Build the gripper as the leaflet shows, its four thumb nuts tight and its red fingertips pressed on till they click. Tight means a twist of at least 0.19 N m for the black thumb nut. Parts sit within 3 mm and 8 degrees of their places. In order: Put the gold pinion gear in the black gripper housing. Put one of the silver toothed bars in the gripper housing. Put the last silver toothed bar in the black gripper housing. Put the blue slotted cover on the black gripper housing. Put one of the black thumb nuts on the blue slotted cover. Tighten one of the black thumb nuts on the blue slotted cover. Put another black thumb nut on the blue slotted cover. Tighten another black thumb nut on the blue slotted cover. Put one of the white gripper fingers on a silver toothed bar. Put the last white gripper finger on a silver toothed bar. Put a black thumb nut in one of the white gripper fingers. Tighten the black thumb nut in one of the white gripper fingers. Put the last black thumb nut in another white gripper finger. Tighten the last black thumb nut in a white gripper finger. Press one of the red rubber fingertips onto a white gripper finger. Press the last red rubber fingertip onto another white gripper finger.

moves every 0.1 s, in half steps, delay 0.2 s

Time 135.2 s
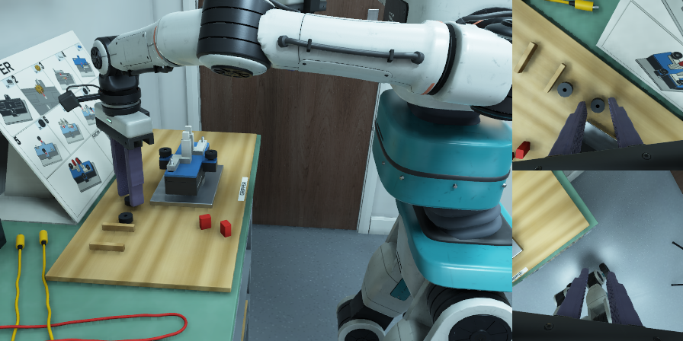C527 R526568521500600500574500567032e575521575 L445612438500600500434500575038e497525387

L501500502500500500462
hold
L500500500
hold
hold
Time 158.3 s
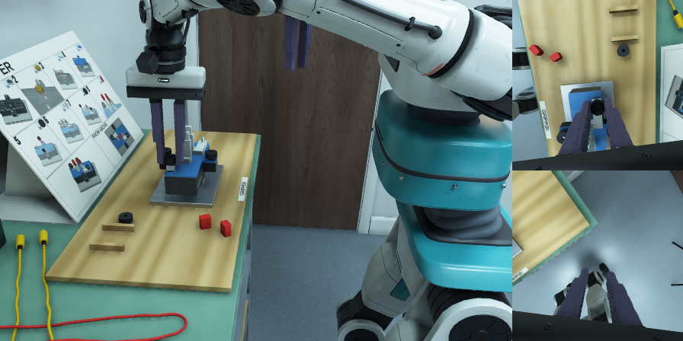C527 R526568521500600500574500567032e574521575 L464594445499600500400499500023e500506382

L500500500500608500500
L502500499498610501500
L500500500498610501500
L500500500500610500500
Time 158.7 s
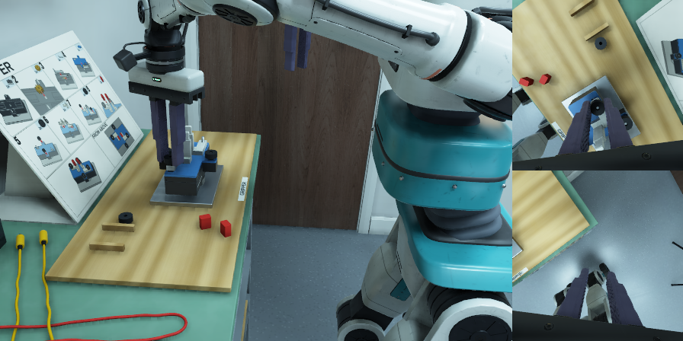C527 R526568521500600500574500567032e574521575 L464594445500600500416500554023e499509381

L500502500499610498500e498510497
L500502500497608499500
L500502500498608501500
L500502500498610501500
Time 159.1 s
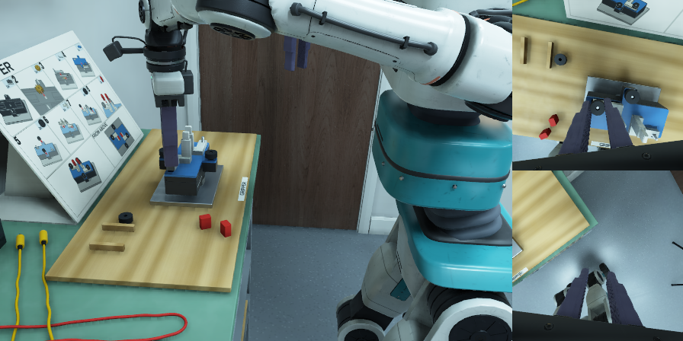C527 R526568521500600500574500567032e574521575 L464594445500600501485499599023e499512379

L500502500497610499500
L500502500497610499500
L500502500500610500500
L500502500500610500500
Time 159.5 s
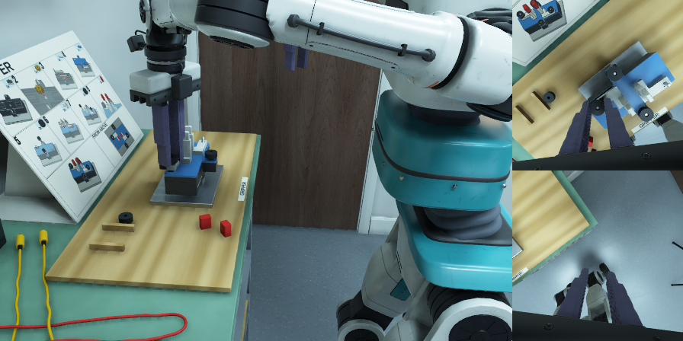C527 R526568521500600500574500567032e574521575 L464594445499600500564500577022e498515379

L500500500498610501500
L500500500498608501500e498504501
L500500500497608499500
L498500501497610499500
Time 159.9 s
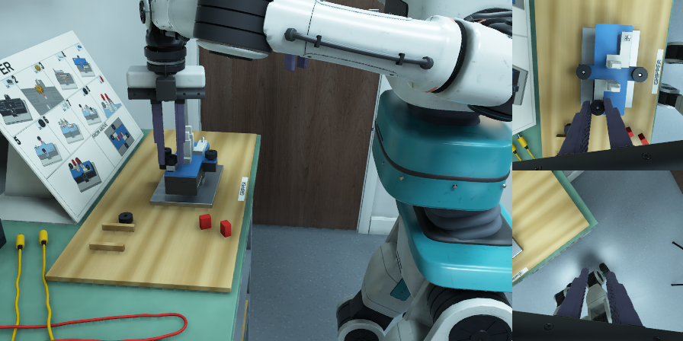C527 R526568521500600500574500567032e574521575 L464594445499600500600501503022e497518378

L498502501500610500500
L500502500500610500500
L500500500498610501500
L500500500498610501500
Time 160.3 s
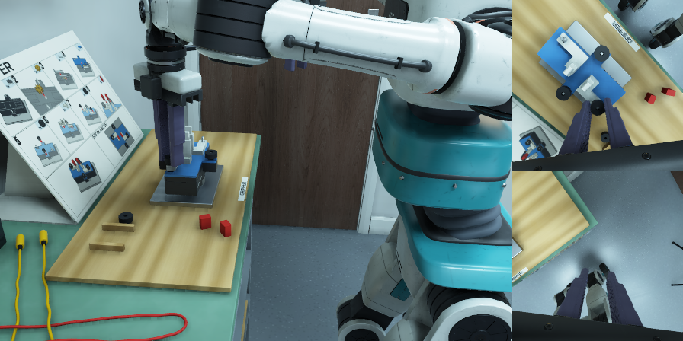C527 R526568521500600500574500567032e574521575 L464595445500600500569500428022e497520378

L498500501499610498500
L500500500499608498500
L500500500500608500500e500498500
L500500500498602501510
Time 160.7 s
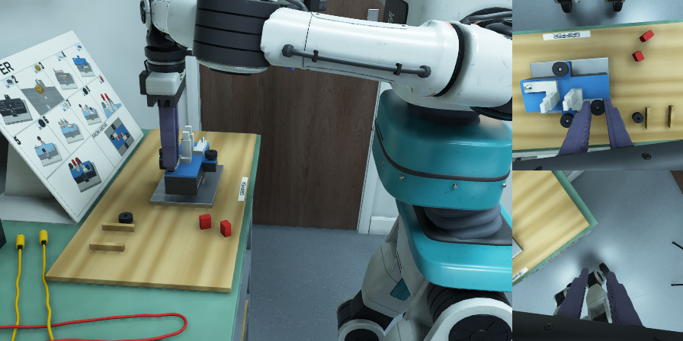C527 R526568521500600500574500567032e575521575 L464595445500600500491500400022e497522377

L500500500498564501509
L500500500500522500500
hold
hold
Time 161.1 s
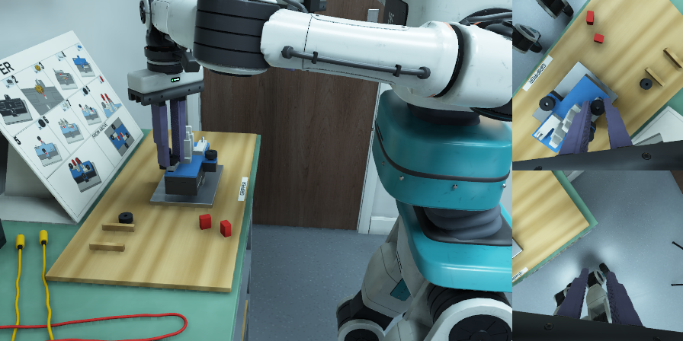C527 R526568521500600500574500567032e574521575 L464595445499600500430499429022e497522377

hold
L500500500500492500500
L500500500500452500500
L500500500501410502500
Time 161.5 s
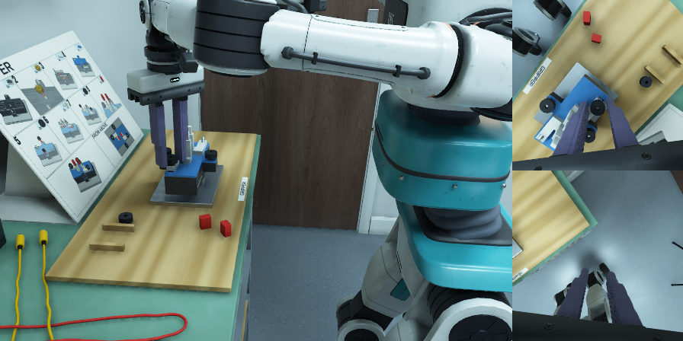C527 R526568521500600500574500567032e574521575 L464595445499600500429500430031e497522377

L498500501501392502500
L500500500502390499500
L500500500502390499500
L500500500500388500500
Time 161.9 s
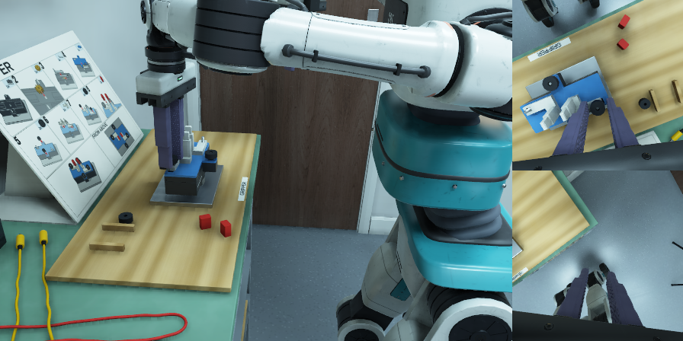C527 R526568521500600500574500567032e574521575 L464595445499600500479499402031e497522377

L500500500501388502500e501488502
L500500500503390501500
L500500500503390501500
L500502500502388499500
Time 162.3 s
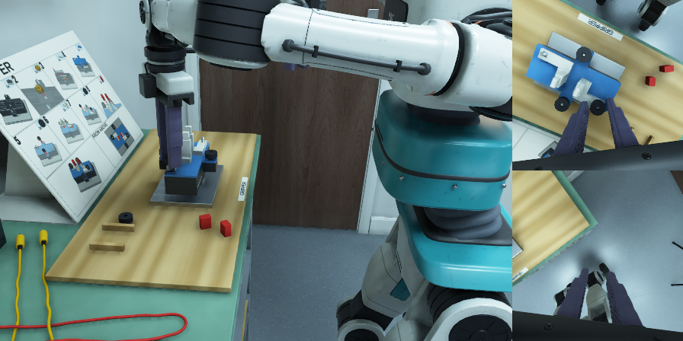C527 R526568521500600500574500567032e574521575 L464595445499600500560500420031e497520378

L500500500502388499500
L500500500500390500500e504484502
L500500500500390500500
L501498502501390502500
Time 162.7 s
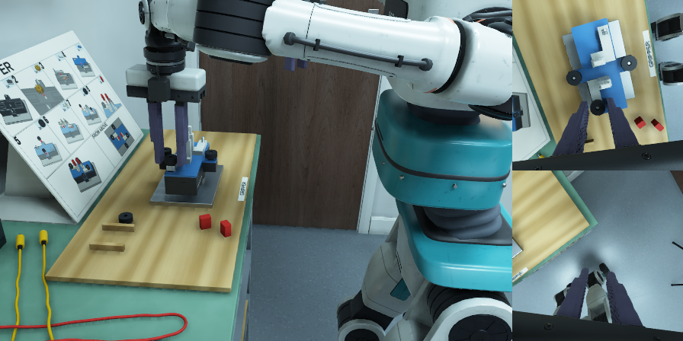C527 R526568521500600500574500567032e575521575 L464595445500600500600500493031e497519378

L500500500501390502500
L500500500503388501500
L500500500502388499500
L499500498500390500500e504482507
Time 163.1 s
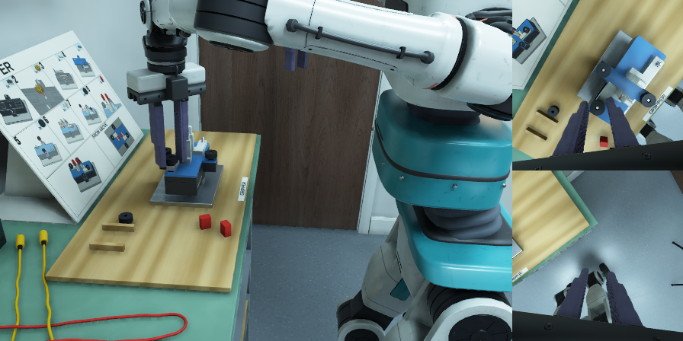C527 R526568521500600500574500567032e574521575 L464595445499600500571501570031e498516379

L500500500500390500500
L501498502501388502500
L500500500501388502500
L500500500502398499469
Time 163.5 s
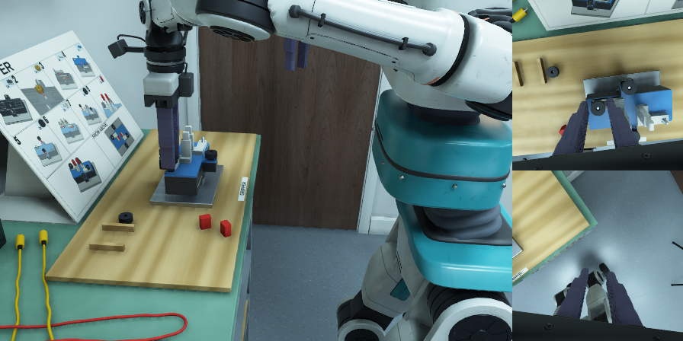C527 R526568521500600500574500567032e574521575 L464595445499600500493500600031e498513380

L500500500502438499500
L500500500500478500500
hold
hold
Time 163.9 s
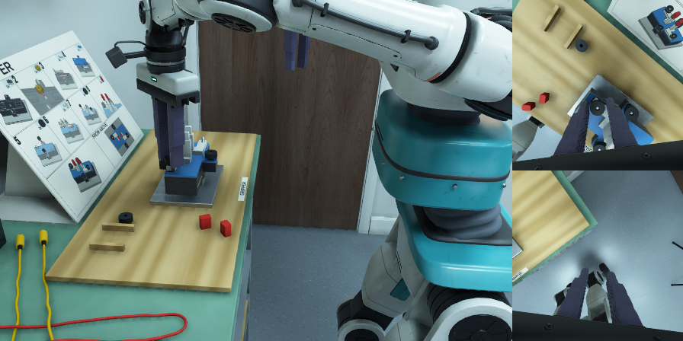C527 R526568521500600500574500567032e574521575 L464595445499600500430499572023e499510380

hold
L500500500500540500500
L500500500500578500500
L500500500497588499500
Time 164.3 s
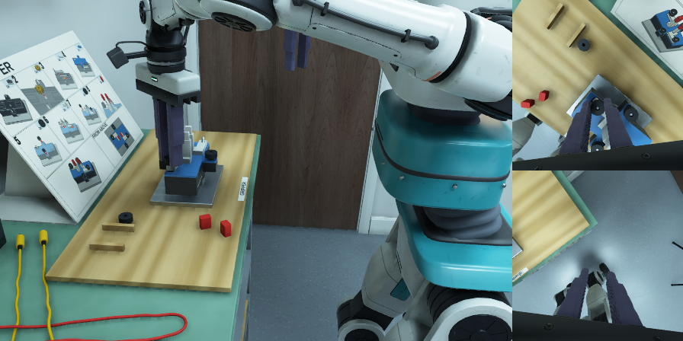C527 R526568521500600500574500567032e574521575 L464595445499600500432499574022e499510380

L500500500497588499500
L500500500500588500500
L502502499500588500500
L500502500498588501500
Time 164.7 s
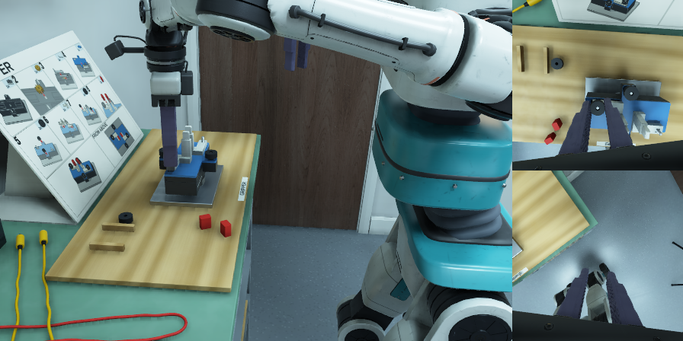C527 R526568521500600500574500567032e574521575 L464594445499600500494500600022e498513380

L499500498497590499500e500504500
L499500498497590499500
L500502500498588501500
L500502500500588500500
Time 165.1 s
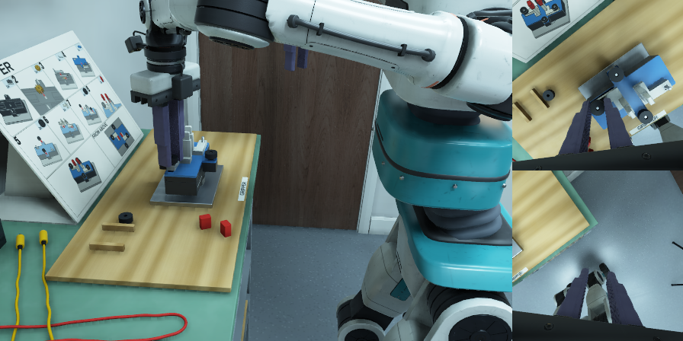C527 R526568521500600500574500567032e575521575 L464594445499600500558500581022e498515379

L500502500499590498500
L500500500497588499500
L500500500498588501500
L500500500500590500500
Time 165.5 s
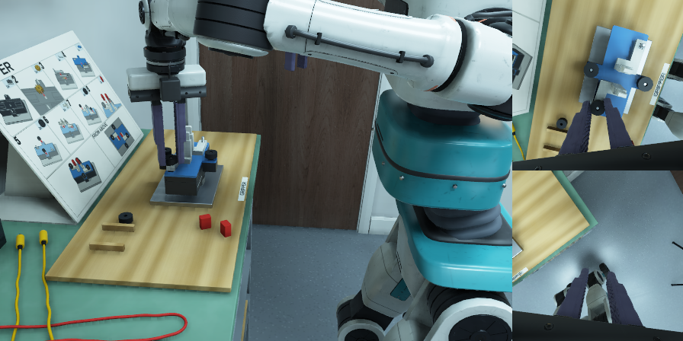C527 R526568521500600500574500567032e575521575 L464595445500600500597500526022e497517378

L500500500500590500500
L500500500500588500500
L498500501498588501500e499500503
L498500501498588501500
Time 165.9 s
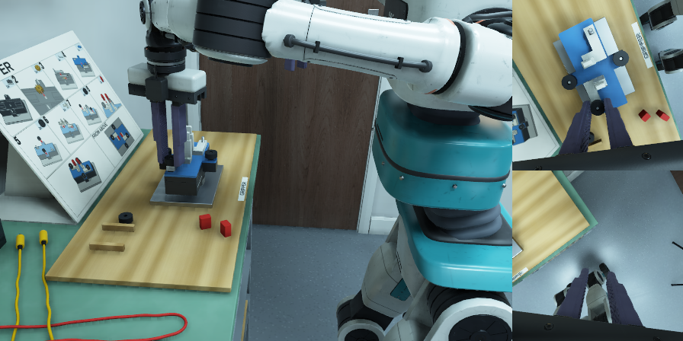C527 R526568521500600500574500567032e574521575 L464595445499600500591501458022e497519377

L498500501500584500500
L498500501500564500500
L500500500500542500500
L500500500500496500500
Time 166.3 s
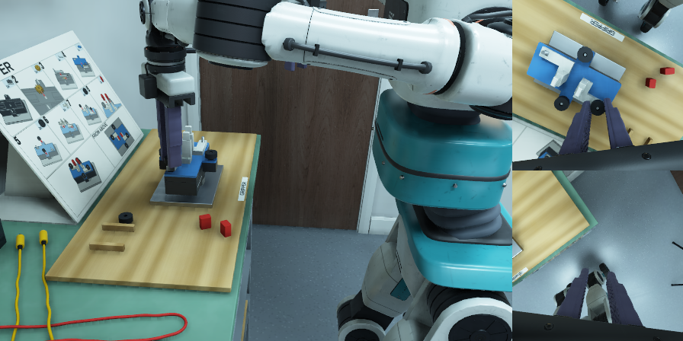C527 R526568521500600500574500567032e575521575 L464595445500600500549500413022e497520377

hold
hold
hold
hold
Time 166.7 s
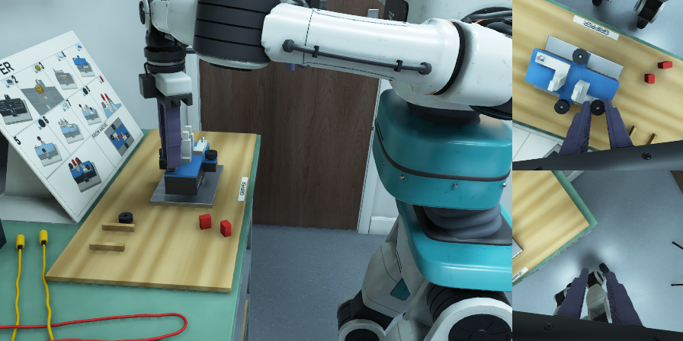C527 R526568521500600500574500567032e575521575 L464595445500600500546500411022e497521378

L498498501500524500500
L498498501500546500500
L500498500500534500500
hold
hold
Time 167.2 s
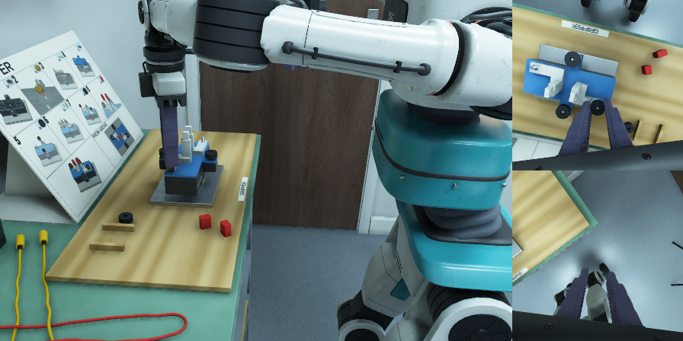C527 R526568521500600500574500567032e575521575 L464595445500600500528500404022e497521378

L500498500500502500510
L500498500500502500509
hold
hold
hold
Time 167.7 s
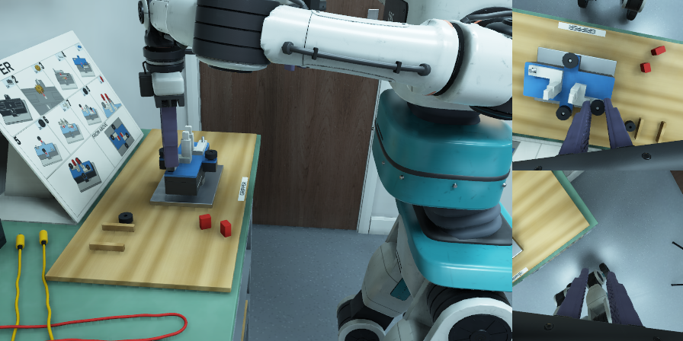C527 R526568521500600500574500567032e575521575 L464595445500600500526500403028e497521378

hold
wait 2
L499484498
L493468493500494500507
L477474472501472502500
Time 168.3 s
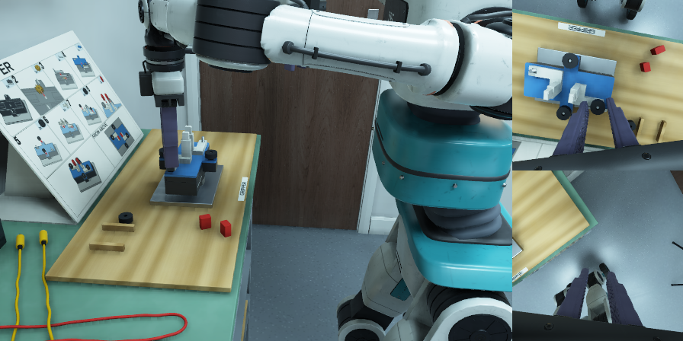C527 R526568521500600500574500567032e575521575 L464594445500600500525500403031e497521378

L461492451500450500500
L452508441500430500500
L451520439500418500500
L458530446500420500500
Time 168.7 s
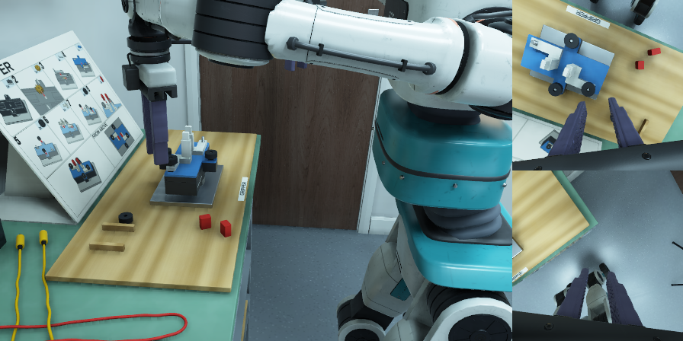C527 R526568521500600500574500567032e575521575 L458590437500600500551500414038e497519374

L464538456500424500500
L471552466501426502500
L478562474501432502500e497524495
L487556484500448500500e498518501
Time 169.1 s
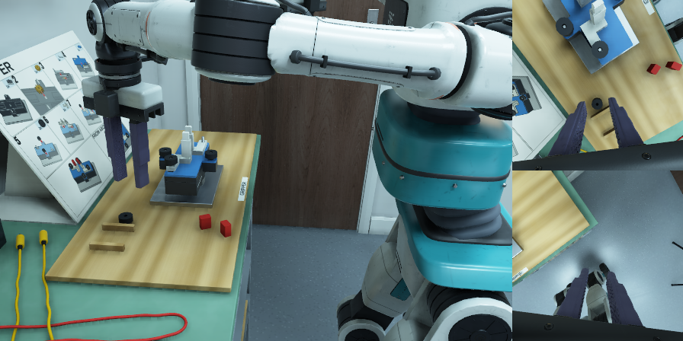C527 R526568521500600500574500567032e575521575 L449597426500600500591500459038e497522369

L497542495500466500500
L497522499499484503500
L500508500
L501500502500500500500
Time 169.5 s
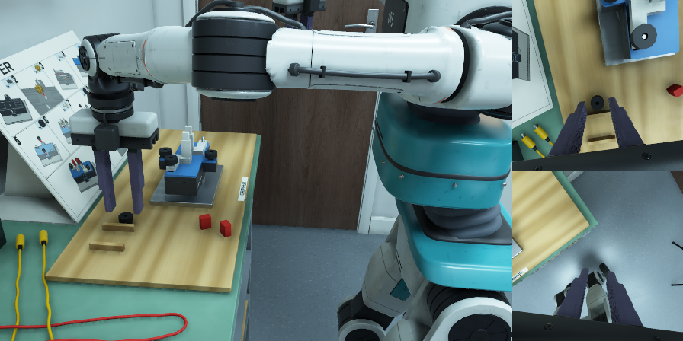C527 R526568521500600500574500567032e575520575 L447608423500600500600500494038e497527369

hold
hold
L500516500
L500530500500502500500
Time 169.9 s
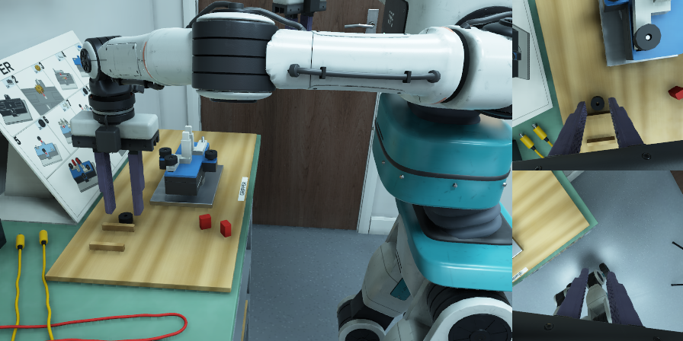C527 R526568521500600500574500567032e575520575 L447609423500600500600500494038e497527369

L500524500
L500508500
hold
L500500500500500500462
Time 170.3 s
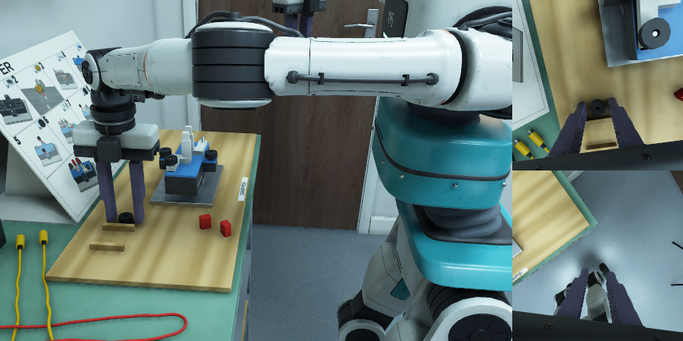C527 R526568521500600500574500567032e575520575 L447613423500600500600500494038e497530370

hold
hold
hold
hold
hold
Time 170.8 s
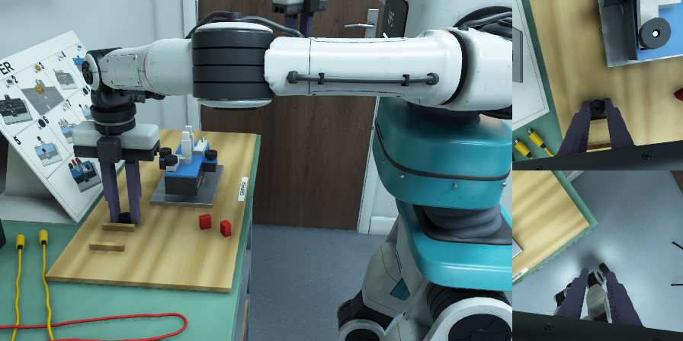C527 R526568521500600500574500567032e575520575 L447613423500600500600500493024e497530370

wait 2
L501474502500492500500
L502444503500480500500
L509418513500448500500
L516406528502416499500
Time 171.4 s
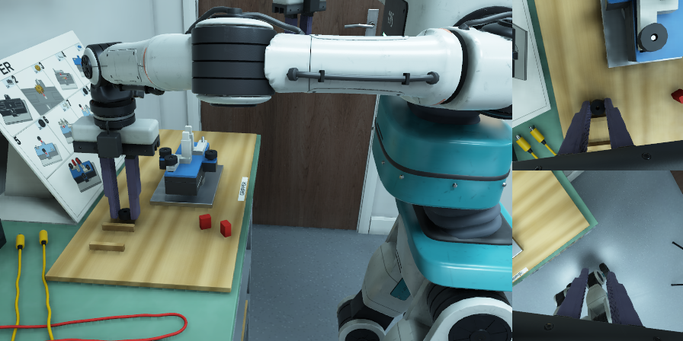C527 R526568521500600500574500567032e575520575 L447609424500600500600500498024e497528369

L525414541500404500500
L530430550500400500500
L534444556500398500500
L537456560502396499500e506462539
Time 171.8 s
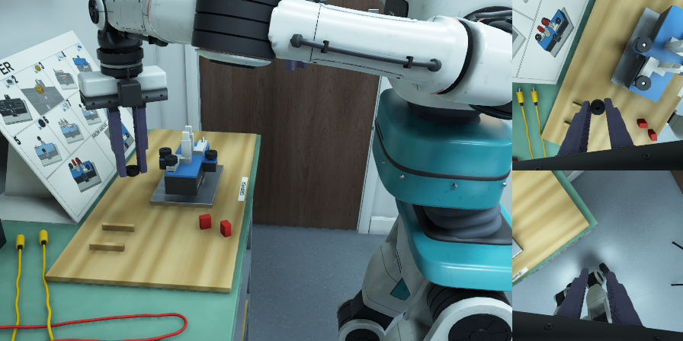C527 R526568521500600500574500567032e575520575 L451590431499600500582500557024e498518371

L539468563502396499500
L539474563500398500500
L540480565500398500500
L539484568502398499500
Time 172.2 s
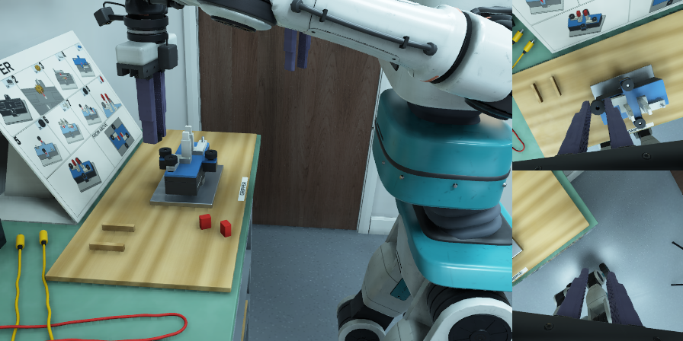C527 R526568521500600500574500567032e574521575 L459581444500600500516500599024e499510379

L541490571502398499500
L541494571500400500500
L540498565500412500500
L534506556503424501500
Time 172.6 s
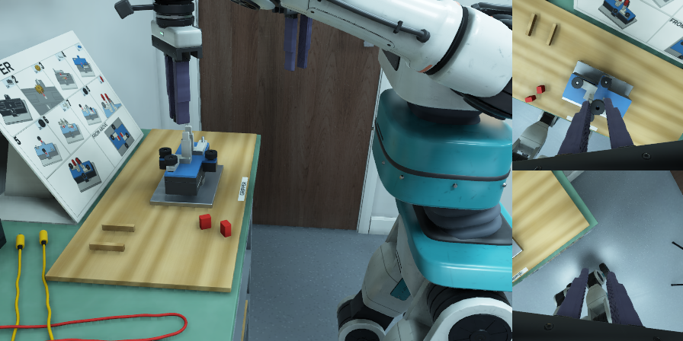C527 R526568521500600500574500567032e574520575 L468578460500600500442500581024e501506391

L526528543503432501500
L519550528500438500500
L510552515500450500500
L503542508500466500500
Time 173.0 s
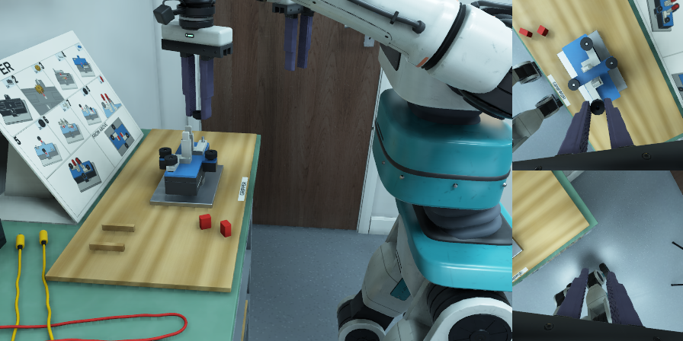C527 R526568521500600500574500567032e574520575 L475582471500600500407500537024e504505401

L501524502502482499500e500504507
hold
hold
hold
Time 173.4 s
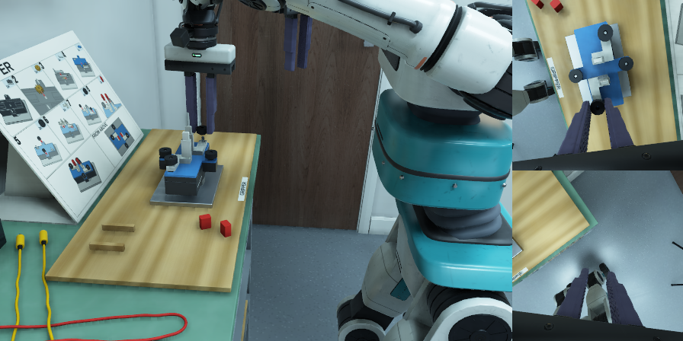C527 R526568521500600500574500567032e575521575 L476590472500600500401500515024e504508404

hold
L501502497
L501504497
L501508497498500501500
L500510500
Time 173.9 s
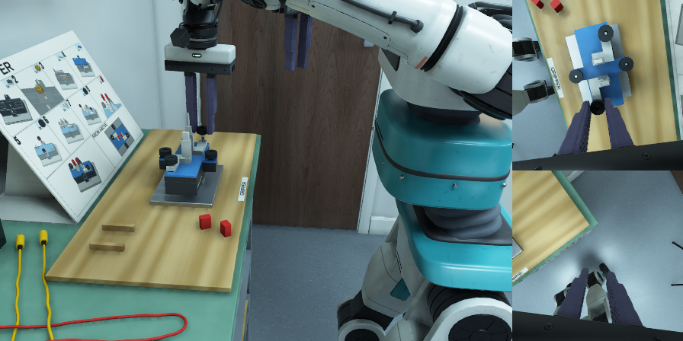C527 R526568521500600500574500567032e575521575 L476590472500600501401500515024e504507404

L500510500
L500508500
L499510498
L500508500
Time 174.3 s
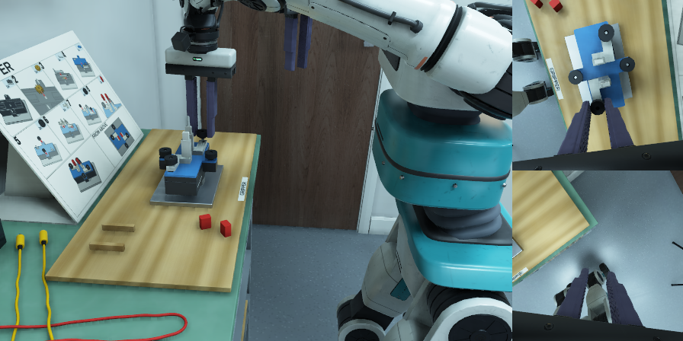C527 R526568521500600500574500567032e575521575 L476592472500600500401500515024e504508404

hold
L500502500
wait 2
L500500500500546500500
L498500501500594500500
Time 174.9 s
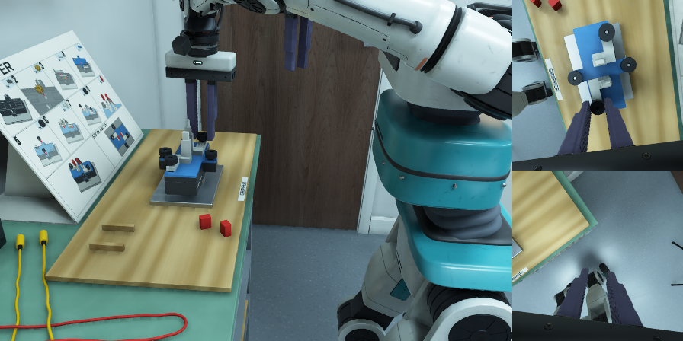C527 R526568521500600500574500567032e575521575 L476593472500600500401500515024e504509404

L498502501499608498500
L498502501500608500500
L498502501500610500500
L498502501500610500500
